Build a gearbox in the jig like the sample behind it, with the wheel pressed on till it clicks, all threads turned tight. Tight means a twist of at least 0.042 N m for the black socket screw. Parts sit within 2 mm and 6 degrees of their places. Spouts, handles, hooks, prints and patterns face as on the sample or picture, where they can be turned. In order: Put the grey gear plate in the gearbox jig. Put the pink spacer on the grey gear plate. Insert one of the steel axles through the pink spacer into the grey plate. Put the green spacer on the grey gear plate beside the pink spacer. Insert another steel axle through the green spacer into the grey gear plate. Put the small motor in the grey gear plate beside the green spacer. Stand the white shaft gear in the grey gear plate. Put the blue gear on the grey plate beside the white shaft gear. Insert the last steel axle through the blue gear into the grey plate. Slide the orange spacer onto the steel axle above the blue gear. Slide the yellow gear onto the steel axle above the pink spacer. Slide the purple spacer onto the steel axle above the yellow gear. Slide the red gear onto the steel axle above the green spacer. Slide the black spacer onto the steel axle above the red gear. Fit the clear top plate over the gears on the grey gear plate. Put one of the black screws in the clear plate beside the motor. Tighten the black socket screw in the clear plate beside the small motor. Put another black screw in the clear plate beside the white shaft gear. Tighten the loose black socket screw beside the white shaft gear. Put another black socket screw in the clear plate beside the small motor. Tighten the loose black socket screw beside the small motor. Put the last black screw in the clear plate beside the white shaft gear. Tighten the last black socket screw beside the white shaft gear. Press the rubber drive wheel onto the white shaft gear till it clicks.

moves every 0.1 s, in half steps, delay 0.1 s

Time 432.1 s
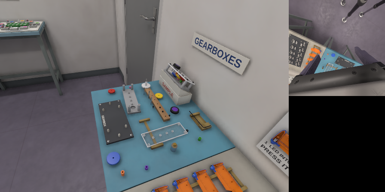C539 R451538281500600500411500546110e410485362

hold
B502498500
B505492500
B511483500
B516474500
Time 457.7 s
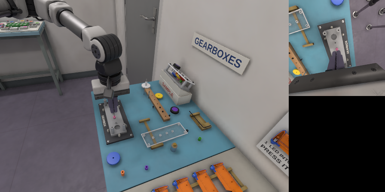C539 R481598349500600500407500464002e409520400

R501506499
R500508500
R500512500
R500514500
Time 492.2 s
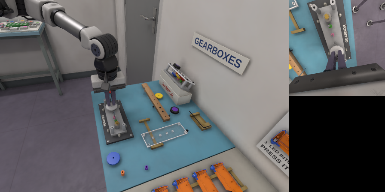C539 R476602362500600500407500464008e398521401

R500510500
R500506500
hold
hold
R500502500500500500510
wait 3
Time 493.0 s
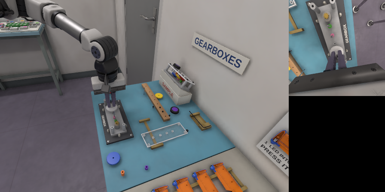C539 R476603362500600500407500464008e398521401

hold
R500500500
hold
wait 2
R500486500
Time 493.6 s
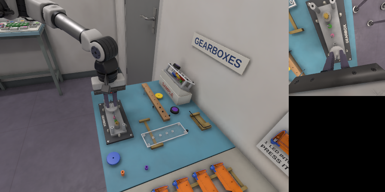C539 R476603362500600500407500464018e398521401

R500472500
R500456500
R501448496500500500533
R503454479
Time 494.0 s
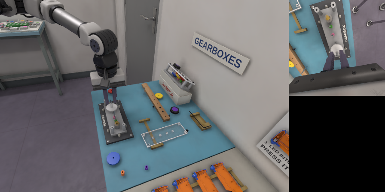C539 R476595362500600500407500464018e397517401

R508468456
R514488429
R518502410
R519516397
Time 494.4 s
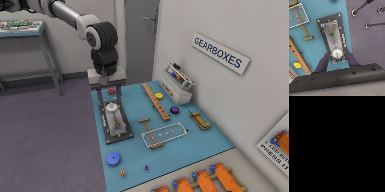C539 R479592349500600500407500464051e406515400

R520522396e588524481
R520524396
R520524399
R520526402
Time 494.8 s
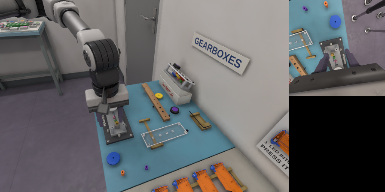C539 R483596328500600501407500464051e425520395

R518530407
R514532423
R511532444
R506528467
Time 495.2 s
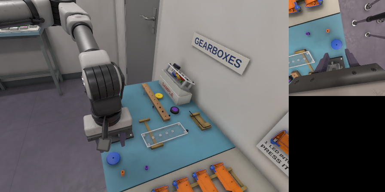C539 R486603312500600501407500464051e440525387

R504522484
hold
R501504499
R500500500
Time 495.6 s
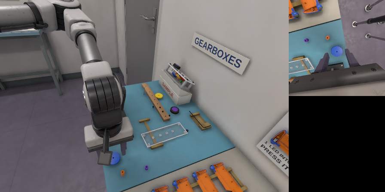C539 R487605310500600500407500464051e442526386

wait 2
R500506500
R500514500
R500520500
R500522500
R500518500
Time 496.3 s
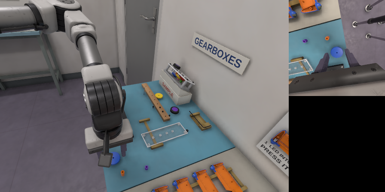C539 R487608310500600500407500464051e442528385

R500512500
hold
hold
R500500500500500500482
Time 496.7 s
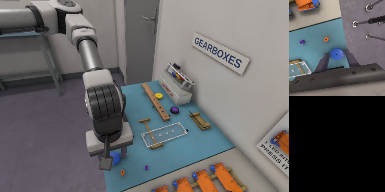C539 R487611310500600500407500464051e443529385

hold
hold
hold
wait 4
R500484500
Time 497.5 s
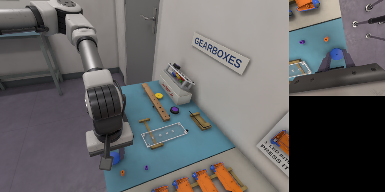C539 R487611310500600501407500464038e443529385

R499468504
R497452521
R493446543
R489446571
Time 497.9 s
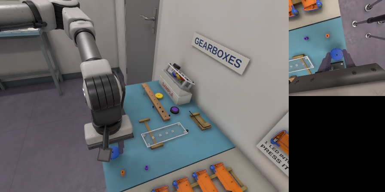C539 R486602314500600500407500464038e438524388

R485450593e410470547
R483458607e401474545
R480466610
R483474610
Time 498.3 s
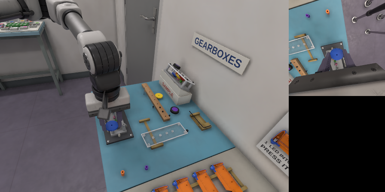C539 R483593334500600500407500464038e419518397

R482486605
R485502590
R489520571
R495542541
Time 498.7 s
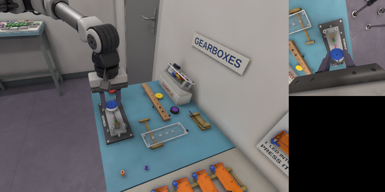C539 R479593352500600500407500464038e404516400

R496554519
R499548504
R501532501
R500516500
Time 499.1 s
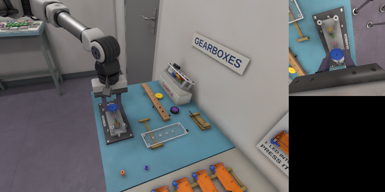C539 R479602355500600500407500464038e404521401

hold
hold
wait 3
R501500499
R501504499
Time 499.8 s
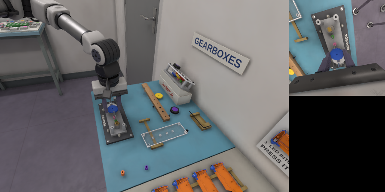C539 R479603355500600500407500464038e404521401

R500508500
R500512500
R500512500
R500512500
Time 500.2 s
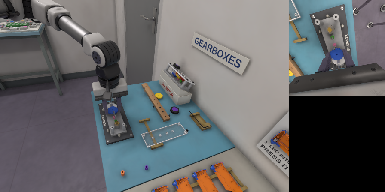C539 R479605355500600500407500464038e405522401

R500508500
hold
R500500500
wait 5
R500500500500500500510
R500500500500500500509
hold
hold
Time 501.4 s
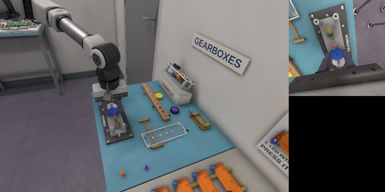C539 R479606355500600500407500464038e405523401

hold
hold
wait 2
R500486500
R500470500500500500469
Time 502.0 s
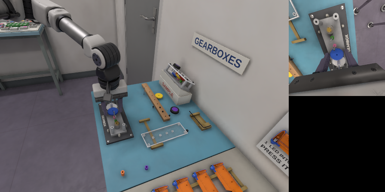C539 R479605355500600500407500464047e404522401

R501454501
R506446505
R519448523
R536458544
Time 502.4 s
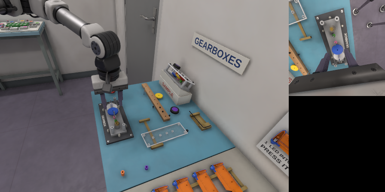C539 R481595357500600500407500464033e404517400

R553476563
R565488577
R570498584
R571502585
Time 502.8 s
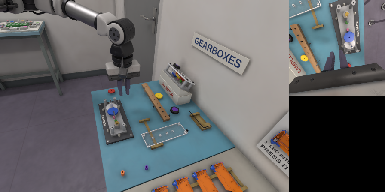C539 R493591371500600500407500464016e408516400

R571506582
R567510578
R556518566
R545522552
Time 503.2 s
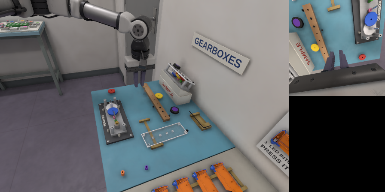C539 R506593387500600500407500464016e417519398

R527524533
R515520516
hold
R501504501
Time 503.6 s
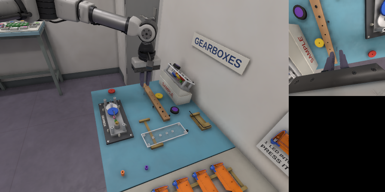C539 R510596391500600500407500464016e421522397

hold
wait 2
R499508499
R499516499
R500526500
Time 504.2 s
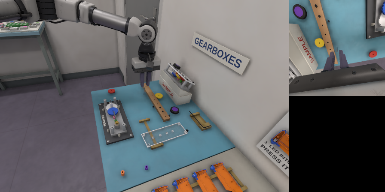C539 R510597391500600500407501464016e420523397

R500528500
R500524500
R500514500
hold
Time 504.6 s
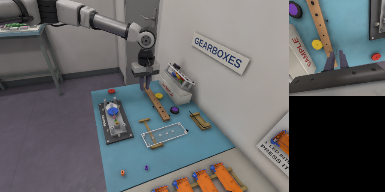C539 R510602391500600500407500464016e421525397

R500502500
R500500500500500500484
hold
R500500500
hold
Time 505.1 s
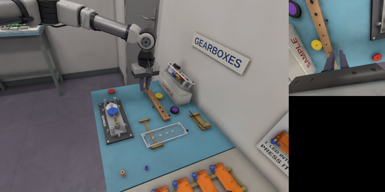C539 R510603391500600500407501464009e421525397

hold
hold
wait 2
R497488497
R493476490
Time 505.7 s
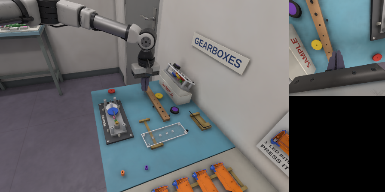C539 R510603391500600500407501464003e421525397

R476466473
R460462452
R445468436
R438476426e454486512
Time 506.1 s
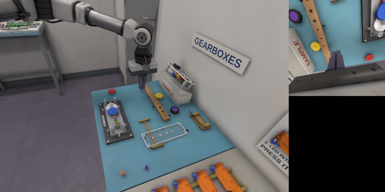C539 R504596385501600501407501464003e414520398

R433484419e455488510
R433488419
R433490422
R438494426
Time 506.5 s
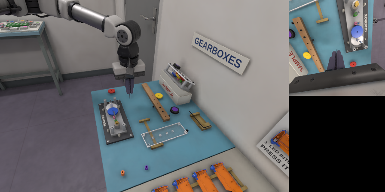C539 R491593369501600501407501464003e406517400

R447498437
R457502449
R473506467
R485508481
